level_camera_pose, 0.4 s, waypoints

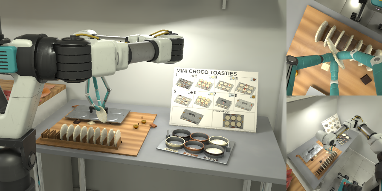R -175 489 1265, 18 98 -12, -94 20 26, 2, tips 0 -5 199, 9 6 200, -5 3 199. Base. Camera 1421, 0 32 95, 100 -1 0
R456622566518598488406520526002t500500500i500500500m500500500 B500500500

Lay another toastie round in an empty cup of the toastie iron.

R484625563533592480409525468000t500505498i491493496m507499497
